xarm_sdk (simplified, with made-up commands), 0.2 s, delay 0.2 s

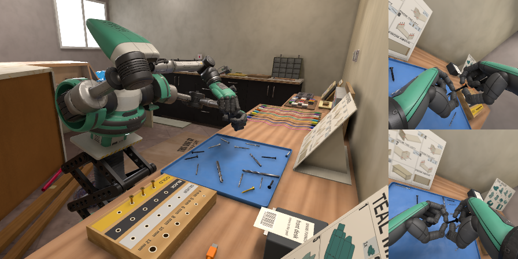R 544 113 183, 11 4 -99, 91 -40 9, 5, tips 17 32 106, 18 61 108, 6 44 74, -10 40 66, -22 39 60. L 546 115 162, -18 -98 -10, -98 18 0, 0, tips 17 -37 107, 19 -53 108, 6 -44 64, -10 -42 57, -21 -41 52. Base. Camera 862 -737 426, -46 83 -32, 87 49 4
right.set_servo_cartesian([544.4, 113.2, 182.8, 174.9, -4.5, 66.8])
right.set_gripper_position(46)
right.move_thumb(17.4, 32.3, 106.3)
right.move_index(18.1, 61.5, 107.5)
right.move_middle(6.2, 43.7, 74.4)
right.move_ring(-10.2, 39.9, 65.7)
right.move_little(-21.7, 39.2, 59.7)
left.set_servo_cartesian([545.8, 115.2, 161.6, -179.3, -84.4, -100.9])
left.set_gripper_position(0)
left.move_thumb(17.4, -37.2, 106.6)
left.move_index(18.9, -53.0, 107.7)
left.move_middle(6.3, -44.2, 64.1)
left.move_ring(-10.2, -42.4, 57.4)
left.move_little(-21.4, -41.1, 52.5)
base.move(0.0, 0.0, 0.0)

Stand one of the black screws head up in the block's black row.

right.set_servo_cartesian([543.5, 112.0, 182.0, 174.9, -4.5, 66.8])
right.set_gripper_position(0)
right.move_thumb(17.4, 37.3, 106.3)
right.move_index(18.1, 56.5, 107.5)
right.move_middle(6.1, 43.8, 74.6)
right.move_ring(-10.2, 39.8, 65.7)
right.move_little(-21.3, 39.2, 59.0)
left.set_servo_cartesian([545.8, 115.2, 161.6, -179.3, -84.3, -100.9])
left.set_gripper_position(4)
left.move_thumb(17.6, -39.9, 105.8)
left.move_index(19.3, -48.5, 104.8)
left.move_middle(6.3, -44.3, 64.1)
left.move_ring(-10.6, -41.9, 57.6)
left.move_little(-20.9, -41.0, 52.5)
base.move(0.0, 0.1, 0.0)
